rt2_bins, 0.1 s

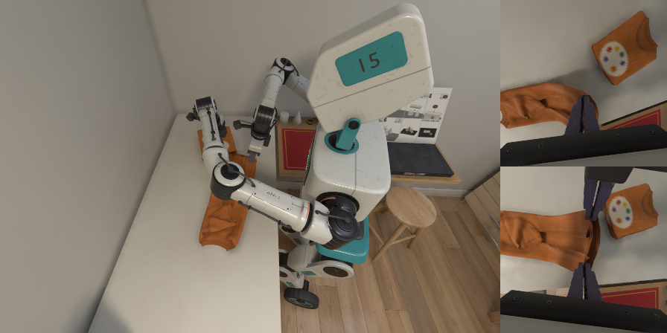R 366 -68 956, 18 -11 -98, 7 -99 12, 4. L 496 -58 956, -10 -14 -99, 9 -99 13, 4. Base. Camera 197 559 1675, 17 -62 -77, -96 -29 1

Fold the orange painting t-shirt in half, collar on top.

0 128 133 130 128 128 128 251 128 133 130 128 128 128 253 128 128 128
